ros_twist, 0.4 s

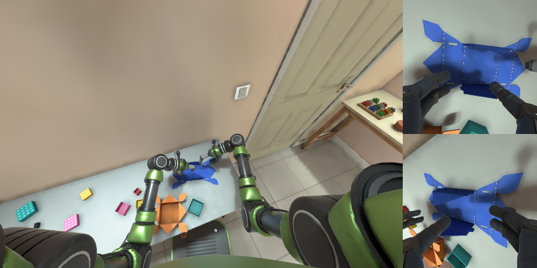R 482 -81 94, -4 46 -89, 8 -89 -46, 60, tips 0 -39 145, 12 38 147, -12 39 146. L 438 47 93, 15 -18 -97, -1 -98 19, 61, tips 0 39 146, 12 -38 147, -12 -38 147. Base. Camera 107 -8 903, 59 -6 -81, -11 -99 0

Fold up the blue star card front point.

right_twist: {linear: {x: -0.041, y: -0.073, z: -0.079}, angular: {x: 0.03, y: 0.00, z: -0.17}}
right_gripper: {position: 0.060}
right_thumb: {thumb_x: 0.000, thumb_y: 0.000, thumb_z: 0.000}
right_index: {index_x: 0.000, index_y: 0.000, index_z: 0.000}
right_middle: {middle_x: 0.000, middle_y: 0.000, middle_z: 0.000}
left_twist: {linear: {x: 0.001, y: 0.042, z: -0.132}, angular: {x: 0.55, y: -0.01, z: 0.08}}
left_gripper: {position: 0.060}
left_thumb: {thumb_x: 0.000, thumb_y: 0.000, thumb_z: 0.000}
left_index: {index_x: 0.000, index_y: 0.000, index_z: 0.000}
left_middle: {middle_x: 0.000, middle_y: 0.000, middle_z: 0.000}
cmd_vel: {linear: {x: 0.000, y: 0.000}, angular: {z: 0.000}}
